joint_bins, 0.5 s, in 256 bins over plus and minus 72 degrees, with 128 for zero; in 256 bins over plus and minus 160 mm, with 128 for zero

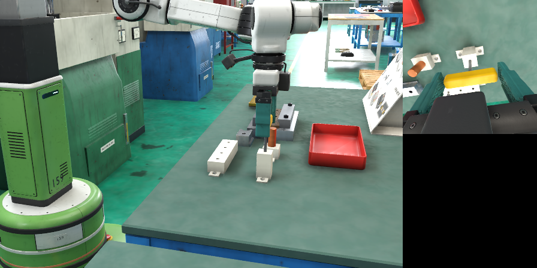R joints -4 79 79 76 -77 -98 -72, 780 -331 124, 0 0 -100, 3 -100 0, 94. Torso joints 394. Base. Camera 911 -1238 398, -28 91 -31, 96 29 -1

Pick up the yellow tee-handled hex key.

128 128 128 128 128 128 128 123 128 128 128 128
